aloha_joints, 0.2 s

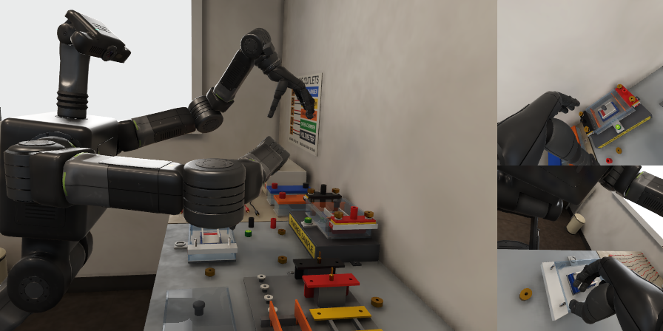R joints 95 25 -87 92 127 -77 -72, 396 -1 114, -4 6 -100, -70 71 7, 21, tips 15 29 124, 24 65 126, 6 65 125, -10 40 66, -21 39 60. L joints 108 22 -51 74 58 -108 39, 587 145 386, 0 0 -100, -100 0 0, 96, tips 15 12 123, 21 -106 124, 4 -106 125, -13 -107 122, -28 -104 102. Torso joints 221. Base. Camera 326 -903 442, 13 97 -19, 99 -13 3
[1.885, 0.379, -0.895, 1.298, 1.011, -1.893, 0.683, 1.00, 0.015, 0.012, 0.123, 0.021, -0.106, 0.124, 0.004, -0.106, 0.125, -0.013, -0.107, 0.122, -0.028, -0.104, 0.102, 1.660, 0.440, -1.522, 1.599, 2.224, -1.351, -1.260, 0.22, 0.015, 0.029, 0.124, 0.024, 0.065, 0.126, 0.006, 0.065, 0.125, -0.010, 0.040, 0.066, -0.021, 0.039, 0.060, 0.221, 0.000, 0.000, 0.000]

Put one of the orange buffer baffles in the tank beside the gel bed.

[1.886, 0.379, -0.895, 1.298, 1.011, -1.893, 0.683, 1.00, 0.015, 0.012, 0.123, 0.021, -0.106, 0.124, 0.004, -0.106, 0.125, -0.013, -0.107, 0.122, -0.028, -0.104, 0.102, 1.664, 0.560, -1.521, 1.680, 2.187, -1.264, -1.140, 0.23, 0.015, 0.028, 0.125, 0.024, 0.065, 0.125, 0.006, 0.065, 0.125, -0.010, 0.040, 0.067, -0.021, 0.039, 0.060, 0.221, 0.000, 0.000, 0.000]
